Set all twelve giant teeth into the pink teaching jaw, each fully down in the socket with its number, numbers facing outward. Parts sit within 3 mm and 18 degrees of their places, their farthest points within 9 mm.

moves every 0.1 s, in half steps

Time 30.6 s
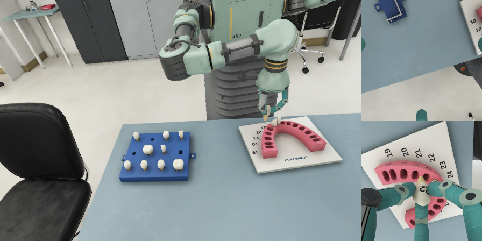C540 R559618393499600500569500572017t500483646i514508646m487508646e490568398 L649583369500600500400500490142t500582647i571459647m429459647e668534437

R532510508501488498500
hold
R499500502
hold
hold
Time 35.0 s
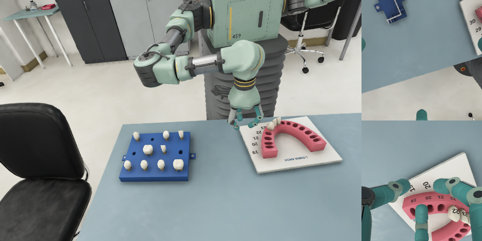C540 R536625387502600501581498559035t500475647i522513647m478513646e465575406 L649583369500600500400500490142t500582647i571459647m429459647e668534437

R372498468499532502500
R372498468499532502500
R372498468499532502500
R373498469499530502500
R373498469499530502500
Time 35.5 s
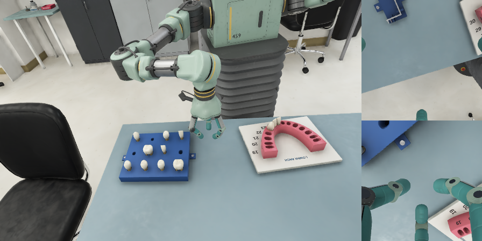C540 R504625378501600500594499534035t500475647i522513647m478513646e445573418 L649583369500600500400500490142t500582647i571459647m429459647e668534437

R373498471499532502500
R373498471499532502500
R373498469499532502500
R373498469499530502500
R373500469499532502500
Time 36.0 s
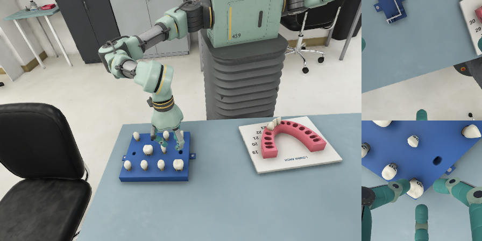C540 R474626371501600500600499510035t500475647i522513647m478513646e433572429 L649583369500600500400500490142t500582647i571459647m429459647e668534437

R375508470499532502500
R383522472499530502500
R411544479499522502500
R444562488499514502500
R476564496
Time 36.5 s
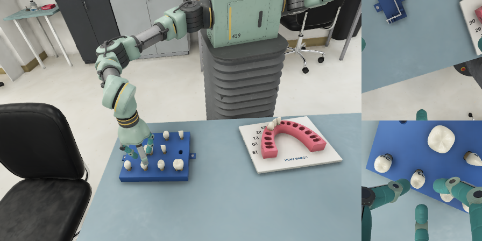C540 R451633365500600500599500489035t500475647i522513647m478513646e430574433 L649583369500600500400500490142t500582647i571459647m429459647e668534437

R494552499
R501528503
R503510503
R503500503500500500500
hold
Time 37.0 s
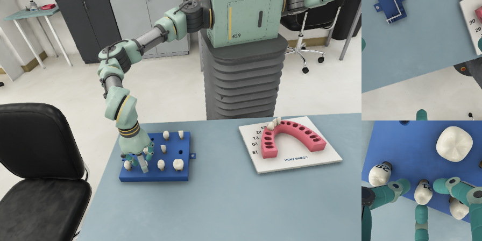C540 R450641365500600500599500488035t500475647i522513647m478513646e430577433 L649583369500600500400500490142t500582647i571459647m429459647e668534437

hold
hold
hold
R504496502
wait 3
R504498502t500505500i497498500m503499501
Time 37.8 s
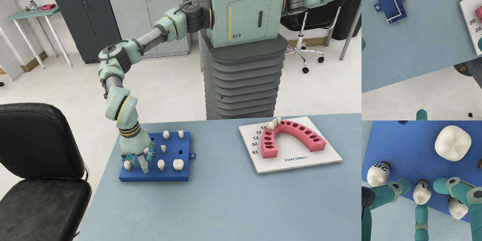C540 R450641365500600500599500488035t500475647i522513647m478513646e430577433 L649583369500600500400500490142t500582647i571459647m429459647e668534437

Rt500506500i496498500m503498501
Rt500506500i496498500m504498500
R501498503t500506500i496498500m505497500
Rt500506500i496498500m505497500
R501496503t500506500i496497500m505497500
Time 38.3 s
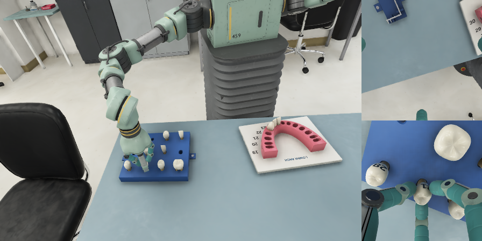C540 R450641365500600500599500488021t500484647i517510647m483510647e430578433 L649583369500600500400500490142t500582647i571459647m429459647e668534437

R501482503t500504498i496498498m504498498
R503466503t500510494i488493493m513493492
R505438504500496500500t500516490i480488487m521488486
R511416505500490500500t500518490i477487486m523486486
R532402508500480500500m521487486
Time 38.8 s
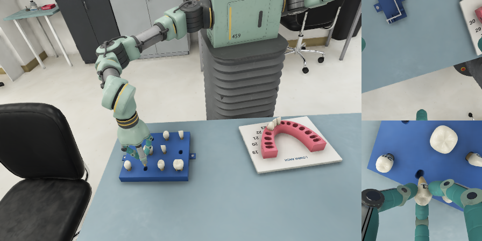C540 R451632365500600500600500491017t500486646i516509646m485509646e430573433 L649583369500600500400500490142t500582647i571459647m429459647e668534437

R557406515500472500500
R587428522500466500500
R607456526500464500500
R619478527500464500500
R623490529500464500500
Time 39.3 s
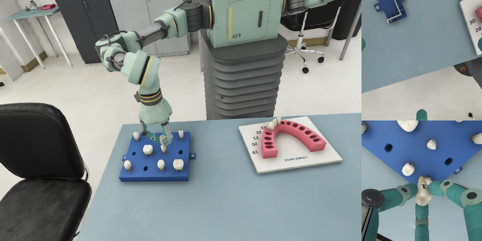C540 R470618369500600500599500516017t500486646i516509646m485509646e433567429 L649583369500600500400500490142t500582647i571459647m429459647e668534437

R623496529501464498500
R623498529501464498500
R621498528501464498500
R621496528500464500500
R621496528500464500500
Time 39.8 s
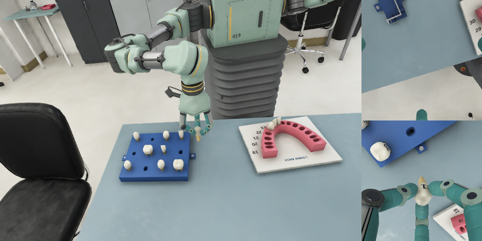C540 R501617376500600500589500546017t500486646i516509646m485509646e443568419 L649583369500600500400500490142t500582647i571459647m429459647e668534437

R623496529500464500500
R623498529500464500500
R621498528500466500500
R621498528501466498500
R620496530501464498500
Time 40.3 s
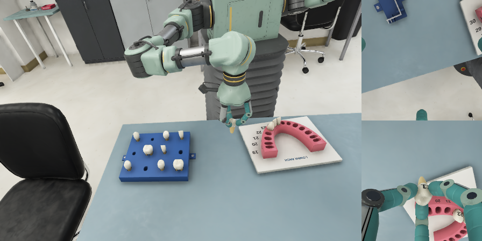C540 R529617382500600500572500569017t500486646i516509646m485509646e462568407 L649583369500600500400500490142t500582647i571459647m429459647e668534437

R618496529501464498500
R617496528500464500500
R609498525500468500500
R597502524498470499500i477488486m521487487
R577508519499476497500
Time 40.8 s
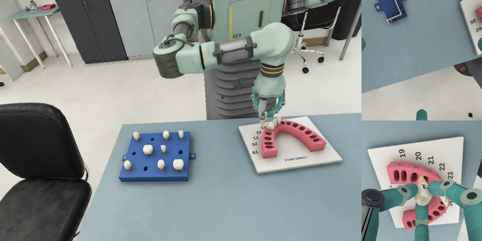C540 R555618387499600500552500586017t500486646i516509646m485509646e484566399 L649583369500600500400500490142t500582647i571459647m429459647e668534437

R554512516499482497500
R529510509501490498500
hold
R499500502
hold
hold
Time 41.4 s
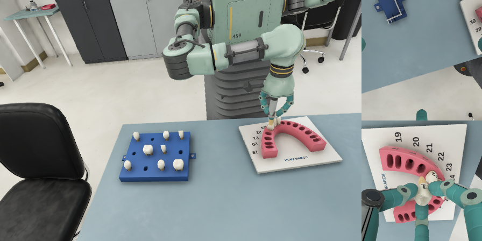C540 R560620388500600500546500589017t500486646i516509646m485509646e491568398 L649583369500600500400500490142t500582647i571459647m429459647e668534437

hold
hold
hold
R495498502
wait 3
R497508501503500499500
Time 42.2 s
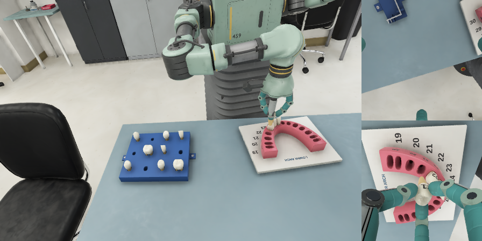C540 R560620388500600500546500589017t500486646i516509646m485509646e490568398 L649583369500600500400500490142t500582647i571459647m429459647e668534437

R498518499t500516492i476488485m521488487
R498532499505500498500
R498540499
R497546501
R497546501
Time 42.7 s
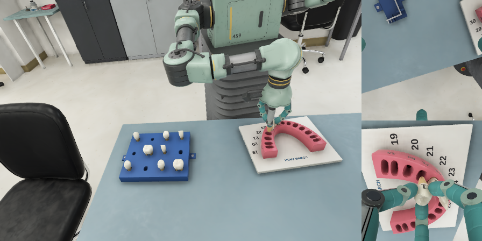C540 R560628388501600503546497589017t500486646i516509646m485509646e490573399 L649583369500600500400500490142t500582647i571459647m429459647e668534437

R497540501
R499532502
R499528502
R499526502
R497526501
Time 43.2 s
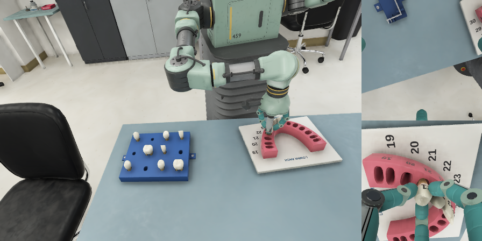C540 R560636388501600503546497589017t500486646i516509646m485509646e490578399 L649583369500600500400500490142t500582647i571459647m429459647e668534437

R497528503
R497524501
R499518502
R498518504
Rt500517491i479488487
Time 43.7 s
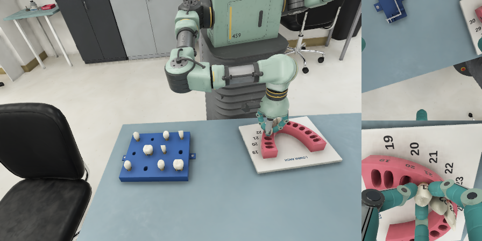C540 R560638388502600502546497589017t500486646i516509645m485508646e490580399 L649583369500600500400500490142t500582647i571459647m429459647e668534437

hold
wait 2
R497510503t500513494i483490492m516490491
R497502503t500504498i494497498m506497498
R497502503t500499500i501500500m499500500
R497500503t500498500i502501500m499501500
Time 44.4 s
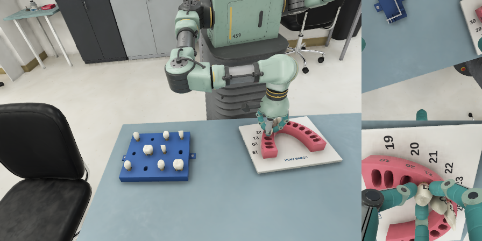C540 R560638388501600503546497589019t500485646i517510646m484509646e490580399 L649583369500600500400500490142t500582647i571459647m429459647e668534437

R497488503t500497500i502501500m498501500
R494470504500502500500t500496500i503502500m497502500e501490498
R482444505500508500500t500491500i506504500m494504500
R464432508500516500500i504502500m495503500
R432440511500526500500i502501501
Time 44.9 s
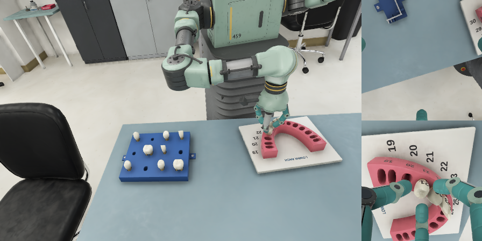C540 R557630388501600503550497586034t500476646i522513646m479513646e487576399 L649583369500600500400500490142t500582647i571459647m429459647e668534437

R403460511499536502500
R384482514499542502500
R379492516499544502500
R379498516499544502500
R381498516499544502500
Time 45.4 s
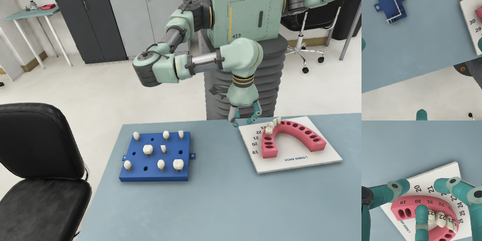C540 R533625391501600502575498567036t500474646i523513647m477513646e464575406 L649583369500600500400500490142t500582647i571459647m429459647e668534437

R381498516501544503500
R381498516501544503500
R382498515499542502500
R382500515499542502500
R382498515500544500500
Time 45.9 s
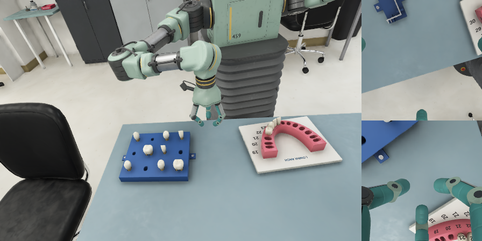C540 R505625394501600501593499537036t500474646i523513647m477513646e441575421 L649583369500600500400500490142t500582647i571459647m429459647e668534437

R381500516500544500500
R382498515499544502500
R382502515499542502500
R386510514499542502500
R392526515499540502500
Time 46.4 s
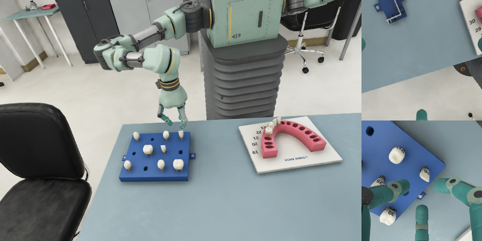C540 R478626397501600500600499503036t500474646i523513647m477513646e424574442 L649583369500600500400500490142t500582647i571459647m429459647e668534437

R423546511499530502500
R453560507499518502500
R480562504500508500500
R495550502
R501530503
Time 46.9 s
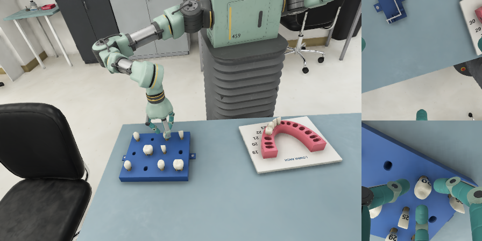C540 R467639399500600500599500488036t500474646i523513647m477513646e419577451 L649583369500600500400500490142t500582647i571459647m429459647e668534437

hold
hold
hold
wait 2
R504496502
hold
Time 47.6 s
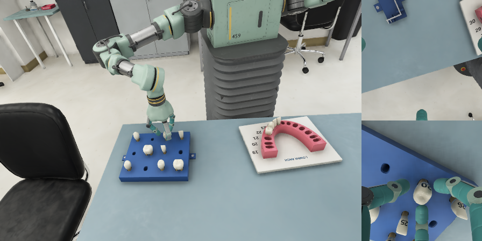C540 R467640399500600500599500488036t500474646i523513647m477513646e419577451 L649583369500600500400500490142t500582647i571459647m429459647e668534437

R504496502
hold
hold
R502500501t500504501i495497500m503498501
R502504501
Rt500505500i495497500m504498500
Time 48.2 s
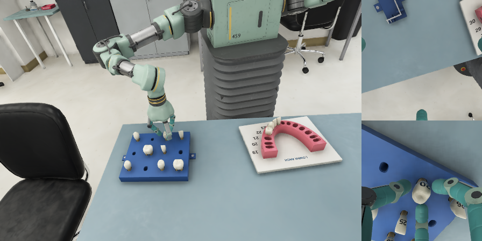C540 R467641398500600500599500488031t500477647i519511647m479512647e420578450 L649583369500600500400500490142t500582647i571459647m429459647e668534437

Rt500506500i495497500m505497500
Rt500506500i495497500m505497500
R501494503t500505500i495497500m505497500
R501482503t500502499i498499499m502499499
R502464501t500508496i489494494m510494495
